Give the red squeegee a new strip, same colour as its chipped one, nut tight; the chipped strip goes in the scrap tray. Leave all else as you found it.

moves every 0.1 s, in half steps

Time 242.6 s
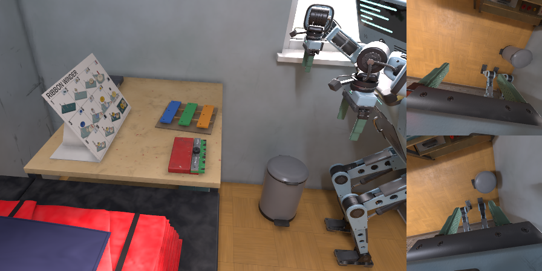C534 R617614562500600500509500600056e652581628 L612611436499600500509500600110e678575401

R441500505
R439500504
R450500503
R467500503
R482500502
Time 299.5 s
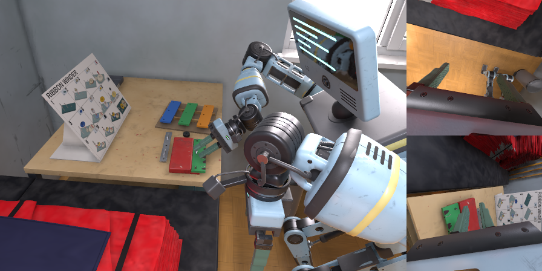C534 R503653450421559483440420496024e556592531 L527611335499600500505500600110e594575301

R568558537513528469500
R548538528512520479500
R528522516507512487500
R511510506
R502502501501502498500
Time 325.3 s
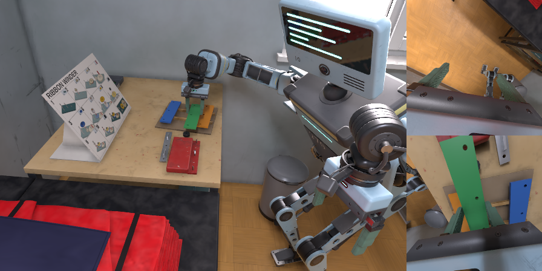C534 R497656524500600500401500512049e544621583 L569611345499600500471500596110e643575336

R530488381498496499500
R530496381500494500500
R531502382500494500500e455482424
R535510383500494500500e460482426
R536516387497494501500e464490421
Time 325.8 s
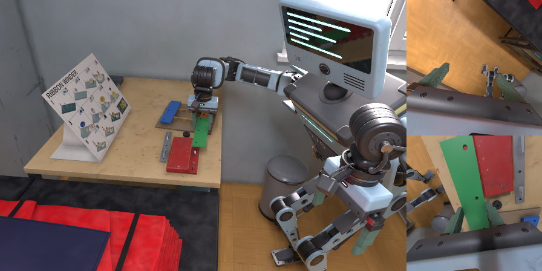C534 R506655492500600500400500508049e531618563 L569611345499600500471500596110e643575336

R536524405498494499500
R531520424500494500500
R522518450
R513512469
R507506486498500499500
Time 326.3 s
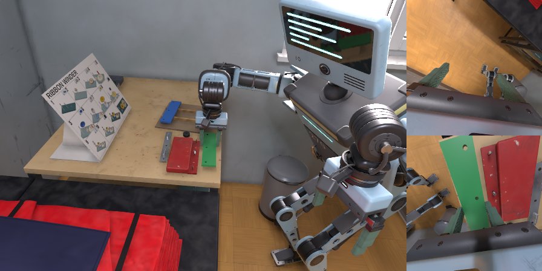C534 R513660474500600500400500504049e525620549 L569611344499600500471500596110e643575336

hold
hold
hold
hold
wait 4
R490500503
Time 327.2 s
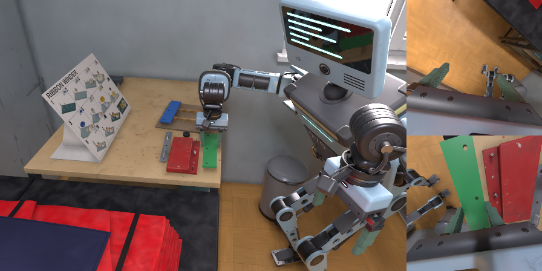C534 R513661474500600500400500504049e525620549 L569611345499600500471500596110e643575336

R478502507
R468504512
R461504514
R459504513499502502500
R464504513
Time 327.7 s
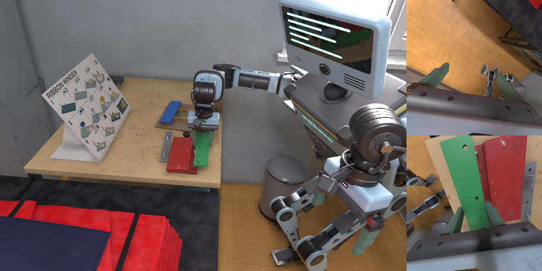C534 R505662477500600500400500504049e526621550 L569611345499600500471500596110e643575336

R478508509
R490512503
R498514499
R500514500
hold
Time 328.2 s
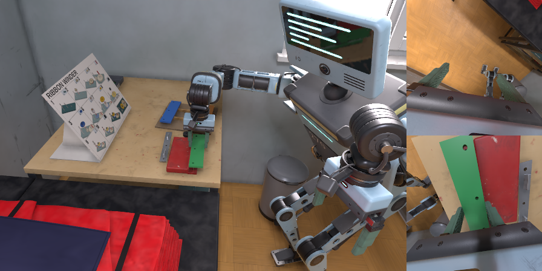C534 R502665478500600500400500504049e526622550 L569611345499600500471500596110e643575336

hold
hold
R500504500
R500508500
R500510500
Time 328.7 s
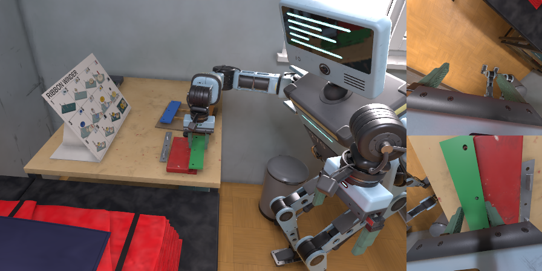C534 R502666478500600500400500504049e526623550 L569611345499600500471500596110e643575336

R500508500
hold
R500502500
hold
hold
R500500500500500500513
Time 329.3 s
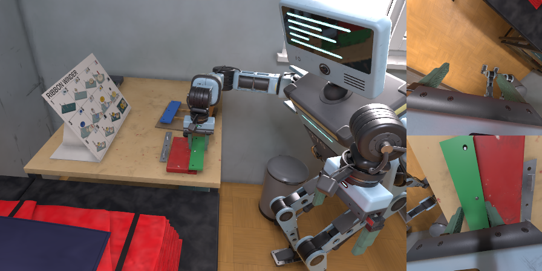C534 R502667478500600500400500505050e526623550 L569611345499600500471500596110e643575336

hold
hold
hold
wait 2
R500490500500502500500e499488497
R499478502500508500462e499482497
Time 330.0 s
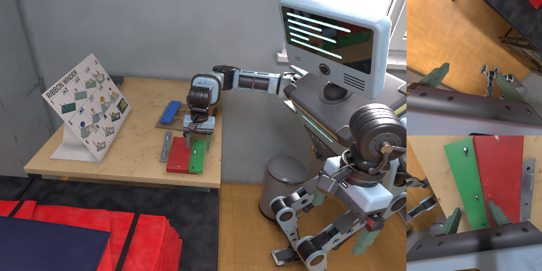C534 R502666478500600500400500506062e526623550 L569611345499600500471500596110e643575336

R493470508500528500500e501482504
R487472512501548498500
R484478515501560498500
R483486517500564500500
R481490519500566500500
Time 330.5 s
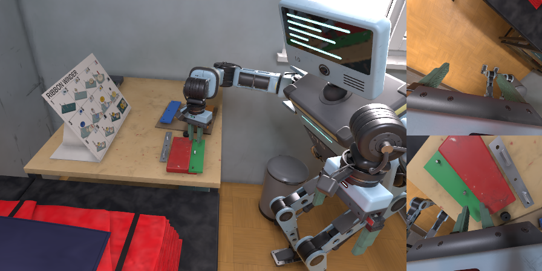C534 R498660482500600500414500552024e526620552 L569611345499600500471500596110e643576336

R479492518500566500500
R479492516500566500500e504492508
R479494518500566500500e504490508
R476494519500564500500
R476498521500566500500
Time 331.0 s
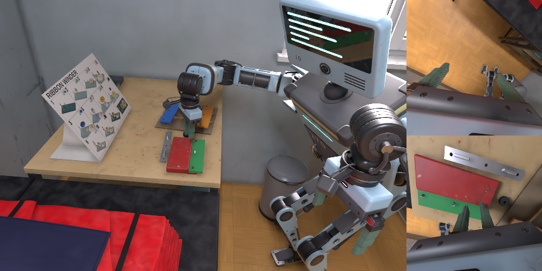C534 R492658487500600500460500592024e527618554 L569611345499600500471500596110e643575336

R474498518500566500500
R474498518500566500500
R474498518500566500500
R474500520500566500500e499494502
R472504520500566500500e499494502
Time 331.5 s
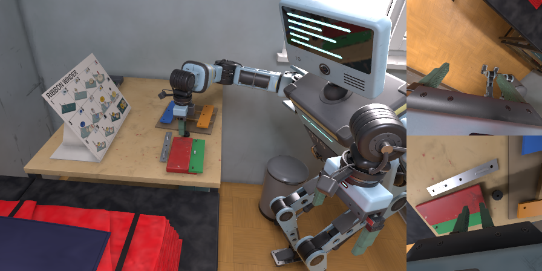C534 R485658492500600500521500598024e527618555 L569611345499600500471500596110e643575336

R472504518500566500500e501498503
R472504518500564500500
R474504518500564500500
R474508518500566500500
R474508518500566500500
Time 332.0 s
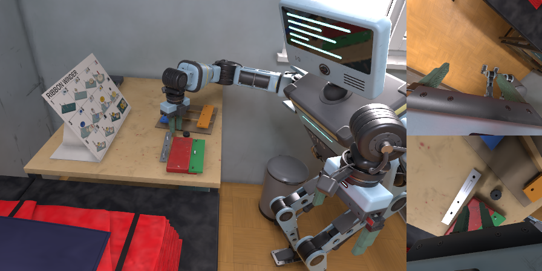C534 R478660497500600500573500568024e527618555 L569611345499600500471500596110e643575336

R475508517500566500500
R476508515500566500500e499496497
R478508515500566500500
R477508517502564501500
R480508514500556500500
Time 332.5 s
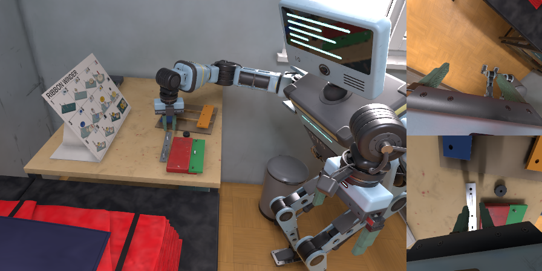C534 R471662501500600500599500514024e527619554 L569611345499600500471500596110e643576336

R486506510500542500500
R494502506500524500500
hold
hold
hold
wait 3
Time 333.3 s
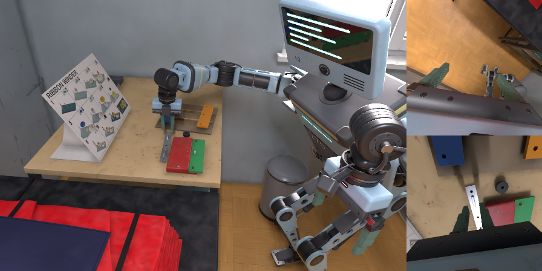C534 R470662502500600500600500499024e527619553 L569611345499600500471500596110e643576336

R498510499
R497522501
R499532502
R500536500
R500532500
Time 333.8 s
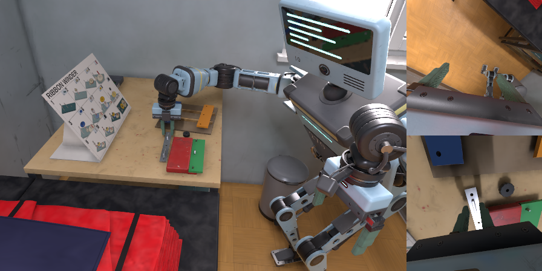C534 R470669502500600500600500499024e527622554 L569611345499600500471500596110e643576336

R500524500
R500512500
hold
hold
R500500500502500501476
hold
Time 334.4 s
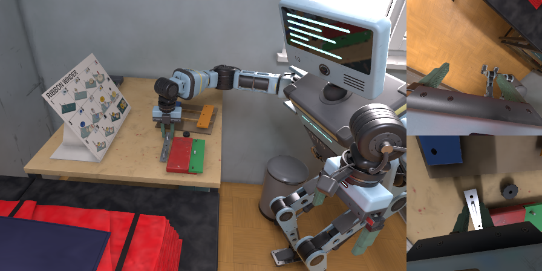C534 R470672503500600500600500499022e527624554 L569611345499600500471500596110e643576336

R500500500500500500500
hold
hold
hold
R500486500
R501470498e499480497
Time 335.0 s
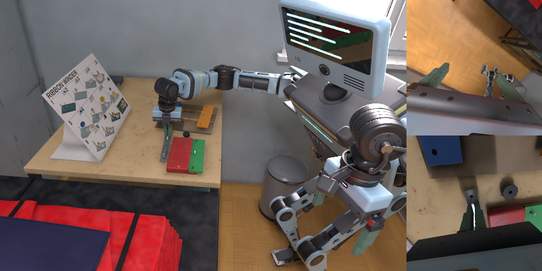C534 R470671503500600500600500499005e527624554 L569611345499600500471500596110e643576336

R500450489e497470490
R507436479500502500500
R541438463500504500500
R579448450
R607474449500502500500
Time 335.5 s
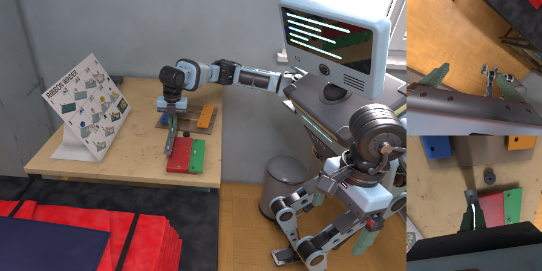C534 R478656495499600500600501497005e527617553 L569611345499600500471500596110e643575336

R619496457e510502527
R611516469499502497500e510506527
R593524478
R567524486499502497500
R541514491
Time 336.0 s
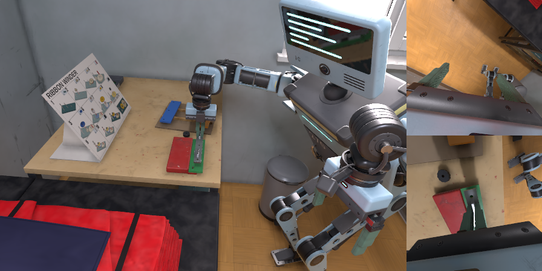C534 R504659487499600500600501496005e529619559 L569611345499600500471500596110e643575336

R520506497
hold
hold
hold
hold
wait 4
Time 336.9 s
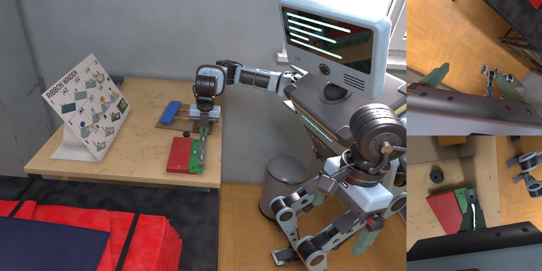C534 R507660487500600500600500495005e529620559 L569611345499600500471500596110e643575336

R489502500
R478504501
R470504502
R465504502499502502500
R476508502
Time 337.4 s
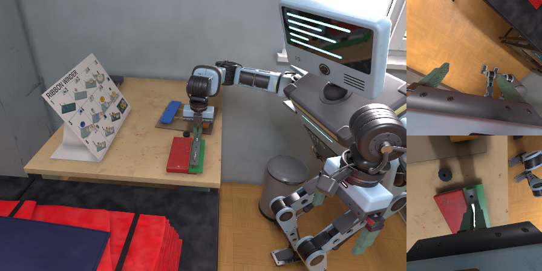C534 R500661487499600500600501495005e528620558 L569611345499600500471500596110e643575336

R489512500
R496514499
R500514500
hold
R500504500
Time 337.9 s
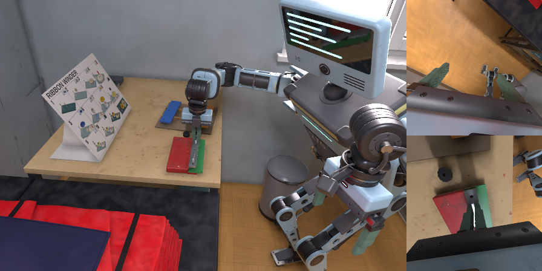C534 R499664487499600500600501495005e528622558 L569611345499600500471500596110e643575336

hold
hold
R500506500
R500512500
R500514500
R500512500
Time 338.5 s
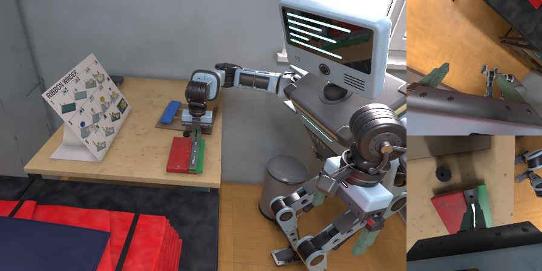C534 R499666487499600500600501495005e528623558 L569611345499600500471500596110e643575336

R500508500
hold
hold
R500500500500500500519
hold
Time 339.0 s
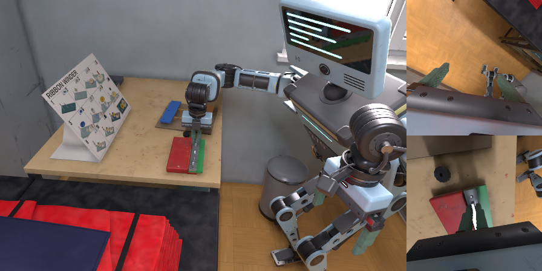C534 R499667487499600500600501495016e528623558 L569611345499600500471500596110e643575336

hold
hold
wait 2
R499488502
R499476502500496500528
R496468505500478500500
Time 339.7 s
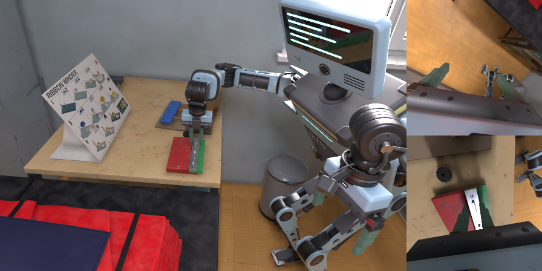C534 R499665487499600500600501496025e528622558 L569611345499600500471500596110e643575336

R497468508500460500500e500480500
R495478513501446498500e502484505
R495490515501438498500e504492508
R495496515500434500500
R495496515500434500500
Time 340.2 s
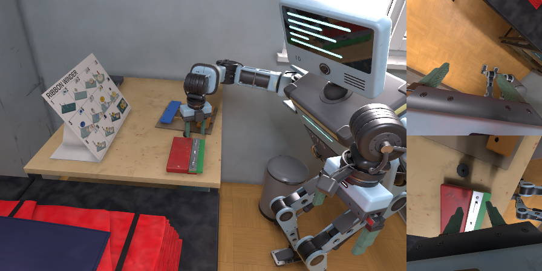C534 R498660490500600500590500544052e529619560 L569611345499600500471500596110e643575336

R493494514500434500500
R493494514500434500500
R495496515500434500500
R495496515500434500500e504494508
R493494513500434500500e504492508
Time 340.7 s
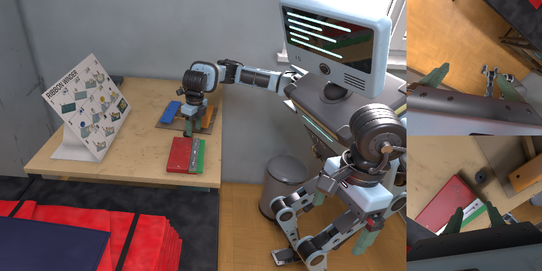C534 R496659494500600500548500588052e530620562 L569611345499600500471500596110e643575336

R493494513500434500500e504496508
R495496513500434500500e504500508
R493496513500434500500e505500510
R493496513500434500500e504498508
R493498513500434500500
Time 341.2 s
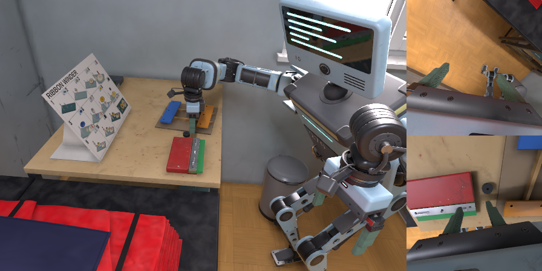C534 R495657498500600500488500599052e531619564 L569611345499600500471500596110e643575336

R494498511500434500500
R494500511500434500500
R494500511500434500500
R496500511500434500500
R494502511500434500500e504496508
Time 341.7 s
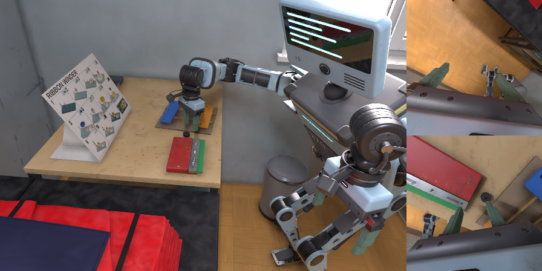C534 R493657501500600500433500574052e532620565 L569611345499600500471500596110e643575336

R493504513500434500500
R493504513500434500500
R494506511499434502500
R492508510499434502500
R492508510500434500500
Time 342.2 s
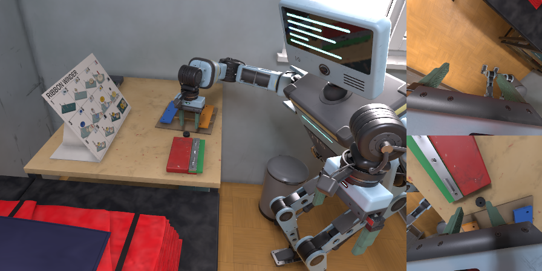C534 R492658504500600500402500522052e533620567 L569611345499600500471500596110e643575336

R492510510500434500500e501498503
R494512511500434500500
R494510511499434502500
R492512510499436502500
R493510508499446502500
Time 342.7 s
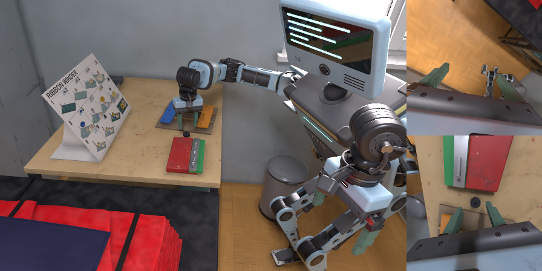C534 R490661507500600500407500462052e534621569 L569611345499600500471500596110e643575336

R495508507500458500500
R498504506500476500500
R499502502
hold
hold
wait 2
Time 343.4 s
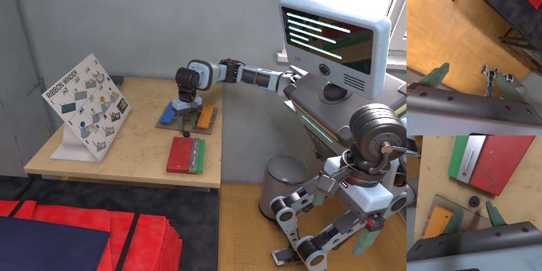C534 R489662508500600500417499445052e534622569 L569611345499600500471500596110e643575336

hold
R500512500500500500494
R498524499
R497536501
R500540500e500508500
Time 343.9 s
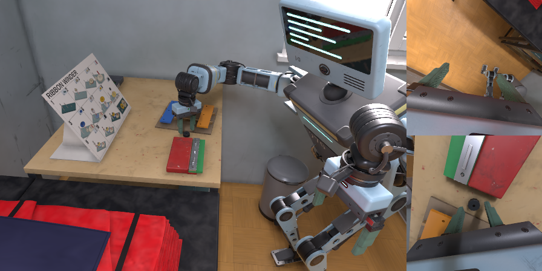C534 R489668508500600500417500445046e534624569 L569611345499600500471500596110e643575336

R500536500
R500526500
R500514500
hold
R500500500
R500500500500500500460
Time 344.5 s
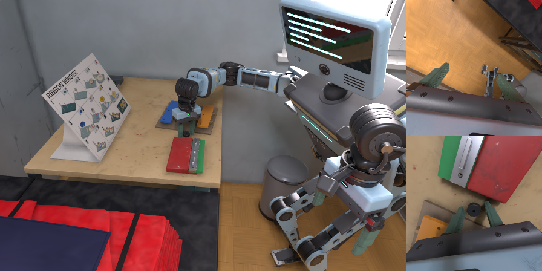C534 R489673507500600500417499445046e534625570 L569611345499600500471500596110e643575336

R500500500500500500460
R500500500500500500460
R500500500500500500469
hold
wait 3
R500486500
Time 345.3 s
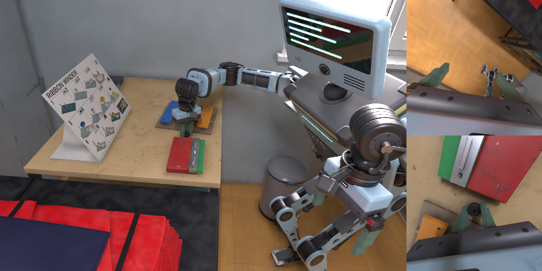C534 R489673508500600500417500445028e534625570 L569611345499600500471500596110e643575336

R502470501500498500500
R508442496500486500500
R517424487500472500500
R530428451500458500500
R540450410503452499500e471474443
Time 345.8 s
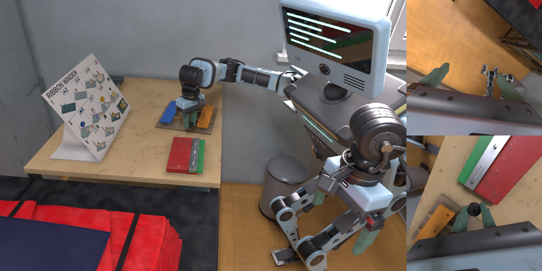C534 R493657501500600499432499427028e533620567 L569611345499600500471500596110e643575336

R545478386503452499500e464482421
R545498380500458500500e467494418
R540516393500460500500e473506420
R535526413500464500500e481510434
R525526441498472499500
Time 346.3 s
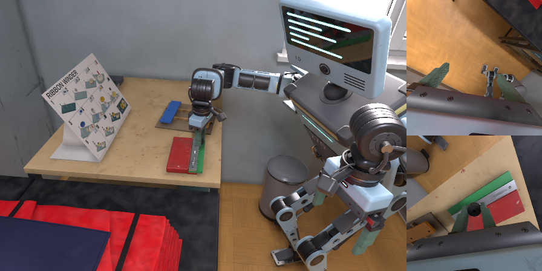C534 R504659473500600501464501407028e525619547 L569611345499600500471500596110e643575336

R516520466498482499500
R507510486
R501504496500498500500
hold
hold
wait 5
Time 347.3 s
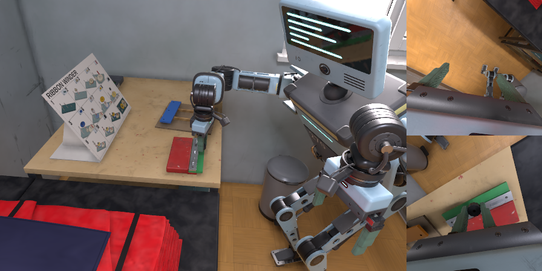C534 R505661470500600500469500405028e524620543 L569611345499600500471500596110e643575336

R490500503
R481502506
R471506509
R467510509
R476512506
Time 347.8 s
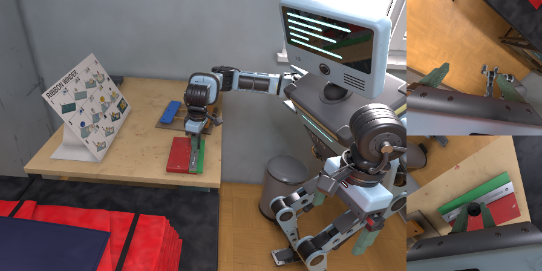C534 R499662472500600500469500405028e524621544 L569611345499600500471500596110e643575336

R490514503
R497514501
R500514500
hold
R500506500
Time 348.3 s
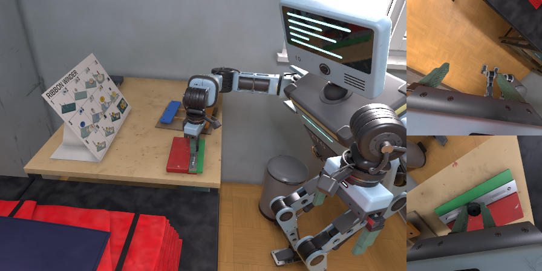C534 R499665472500600500469500405028e524623544 L569611345499600500471500596110e643575336

hold
hold
R500502500
R500504500499506502500
R500504500500544500500
R500502500500584500500e500498500
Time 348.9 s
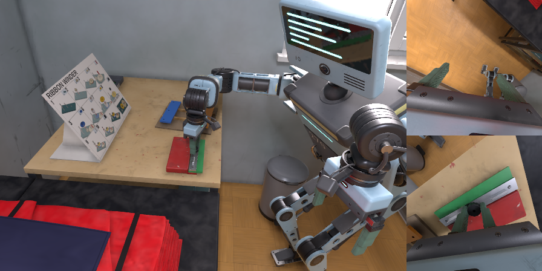C534 R499666472500600500457500410028e524623544 L569611345499600500471500596110e643575336

R500500500500602500500
R500500500500606500500
R500502500500608500500e499500497
R500502500500608500500
R500502500500608500500
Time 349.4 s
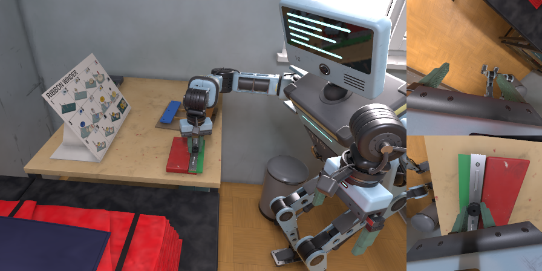C534 R499666472499600500401499485028e524623544 L569611345499600500471500596110e643575336

R500502500501606498500
R500502500500606500500e500500500
R500502500500608500500
R500502500498608499500
R500502500500606500500e500502500
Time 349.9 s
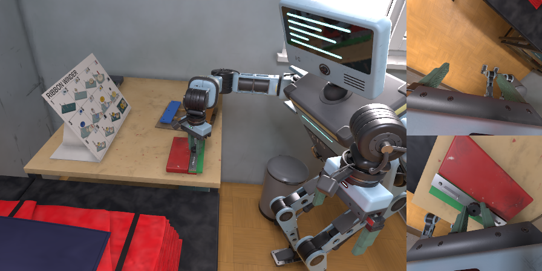C534 R499666472499600500433500575028e524624544 L569611345499600500471500596110e643575336

R500502500500606500500
R500502500498608499500
R500502500500608500500e500500500
R500502500500606500500
R500502500498606499500
